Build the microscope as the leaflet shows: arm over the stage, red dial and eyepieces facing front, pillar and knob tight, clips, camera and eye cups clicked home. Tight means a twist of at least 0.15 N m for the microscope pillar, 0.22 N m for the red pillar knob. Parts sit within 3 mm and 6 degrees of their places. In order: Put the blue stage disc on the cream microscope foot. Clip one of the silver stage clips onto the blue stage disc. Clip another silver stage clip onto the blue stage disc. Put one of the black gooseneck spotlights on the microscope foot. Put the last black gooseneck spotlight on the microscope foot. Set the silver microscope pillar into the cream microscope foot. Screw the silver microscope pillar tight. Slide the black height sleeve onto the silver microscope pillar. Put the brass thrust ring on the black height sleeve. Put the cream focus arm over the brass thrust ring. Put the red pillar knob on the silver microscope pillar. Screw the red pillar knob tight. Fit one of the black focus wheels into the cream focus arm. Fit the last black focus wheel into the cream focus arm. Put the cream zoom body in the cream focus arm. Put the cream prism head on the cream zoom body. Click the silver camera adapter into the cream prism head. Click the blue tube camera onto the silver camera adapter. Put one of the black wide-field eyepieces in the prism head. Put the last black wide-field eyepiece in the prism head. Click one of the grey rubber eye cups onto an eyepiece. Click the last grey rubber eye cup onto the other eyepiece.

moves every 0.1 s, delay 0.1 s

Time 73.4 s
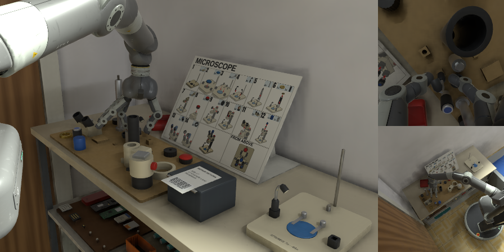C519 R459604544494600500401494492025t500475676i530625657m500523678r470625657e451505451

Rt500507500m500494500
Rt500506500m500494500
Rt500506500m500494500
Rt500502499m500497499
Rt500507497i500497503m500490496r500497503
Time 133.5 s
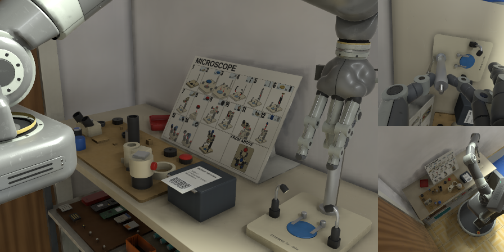C519 R576571432500600500428500430018t500479675i530599675m500520677r470601674e483474450

R501499498500526499500
R501499497500527500500
R501499496500525500500
R501499495499516500500
hold
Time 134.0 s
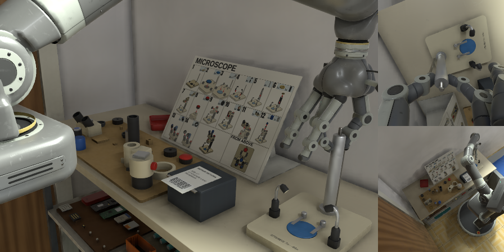C519 R576571433500600501404500471016t500480675i530599675m500519677r470601674e482478455

hold
hold
R500500499500500500500
hold
hold
hold
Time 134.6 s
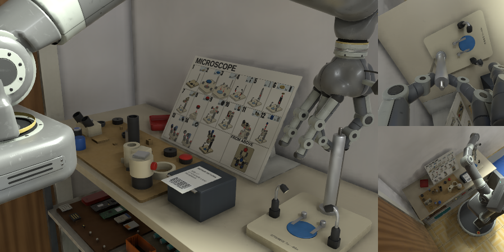C519 R576571434499600500403499477014t500481674i530599675m500518677r470601674e482479455

R500500500500500500500
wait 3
Rt500519492i500499500m500470486
Rt500506498m500491497
Rt500499500i500501500m500501500
Rt500498500i500501500m500502500
Rt500497500m500503500
Rt500496500i500501499m500504500r500502499
Rt500488500i500513492m500511500r500512492
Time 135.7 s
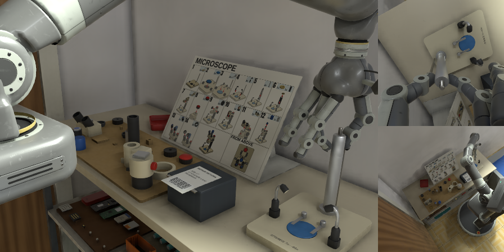C519 R576571434499600500403499477021t500478675i530599675m500522677r470601674e482479455

Rt500489501i500515491m500509501r500513491
Ri500516489r500513491
Ri500512491r500513490
Ri500509492m500501500r500510492
Ri500507494m500501500r500507494
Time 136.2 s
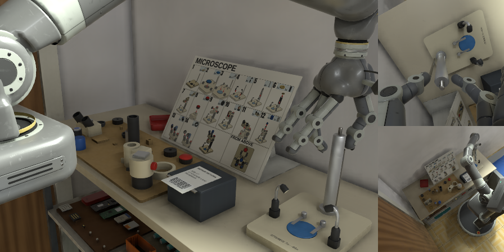C519 R576571434499600500403499477041t500467676i530619662m500531678r470619662e482479455

Rt500499500
hold
Ri500502499r500501499
R500499499500496500500t500501500
R500499495500481499500t500508498i500498502m500489497r500498502
R501499492500465499500t500503500i500499500m500497500r500501500
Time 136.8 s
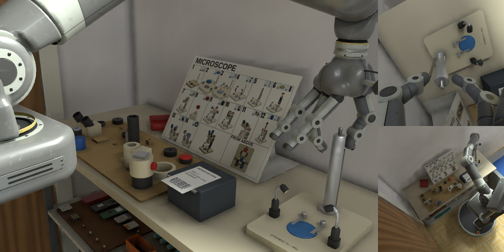C519 R576571434499600500403499475042t500466676i530625657m500532678r470624657e483479455

R501499494500453500500t500510497i500499501m500485496r500497502
R501499498500446500500t500500501i500502498m500500501r500501499
R500499500500444500500t500498501i500505496m500504502r500502498
R500499500500444500500i500503497r500505496
R500500500500444500500r500505496
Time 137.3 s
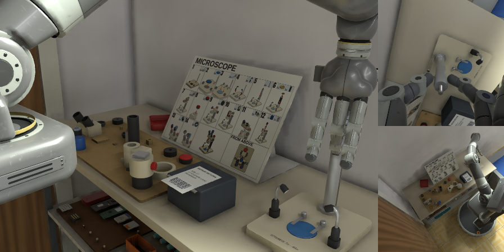C519 R576571431500600500460500409029t500472675i530623659m500524677r470621660e483471445

R501500500500445500500r500502498
R500499500500451500500
R500499500500460500500
R500500500501477500500r500502498
Rr500503497
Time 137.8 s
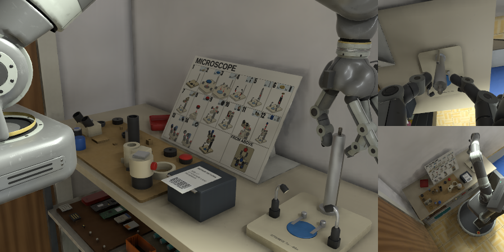C519 R576570431500600500553500415036t500470676i530625657m500528679r470622659e485465436

R500500500500500500500
hold
Rt500505500m500494500r500502498
R500500500500501500500
R500500500500502500500t500505500m500494500
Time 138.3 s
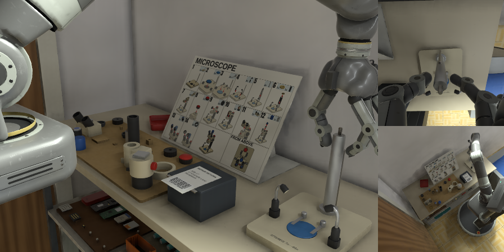C519 R576571432500600500558500419034t500470676i530625657m500528679r470622659e485465435

R500500500500502500500t500505500m500494499r500503497
R500500500500502500500t500505500m500494499
R500500499500502500500t500505500m500494500
R500500499500502500500t500506498i500499501m500490497r500503497
R500500500500505500500t500517493i500493506m500473488r500500499
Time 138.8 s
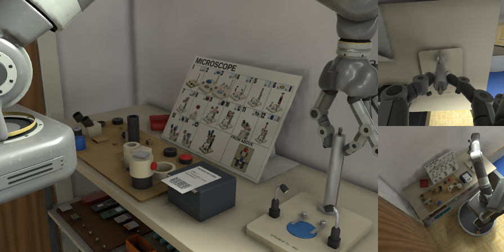C519 R576571432500600500555500417021t500476676i530625657m500521679r470621661e485465435

R500500500500509500500t500528486m500459476r500496503
R500500500500516500500t500530485i500492506m500457474r500494505
R500499500500522500500t500530485i500492506m500456474r500495504
R500499499500528500500i500492506r500496503
R498499499500533500500i500492505
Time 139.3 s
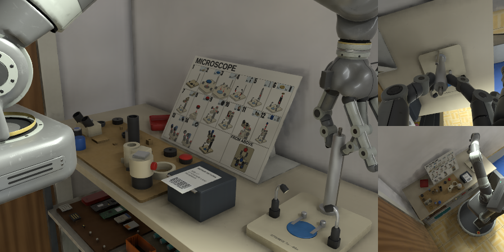C519 R577571432500600500535500406017t500478675i530615664m500519678r470612667e484466438

R497499499500534500500t500529486i500492505r500497502
R496499499500534501500i500492505
R494499500500531501500i500492505r500498501
R493499501500528501500i500492505
R492499502501527501500i500494503r500498501
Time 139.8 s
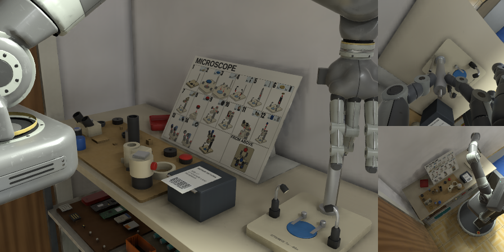C519 R578571431501600499475500403013t500479675i530603672m500516677r470608670e484470443

R492499503501527501500r500496502
R492498503500527501500
R493498503500526500500i500498501m500464477r500496502
R493498504501526500500t500527487i500498501r500495502e496507513
R494498504501526501500m500473483r500495502
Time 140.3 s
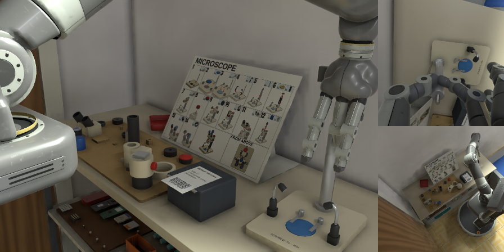C519 R577571431501600499431500428000t500484673i530597676m500501671r470603673e483473448

R495498505500525501500r500495502
R496498505500523500500t500493503i500529481m500507507r500525483
R496499506501514500500
Rm500505505
R497501506t500508498i500506495m500496499r500506495
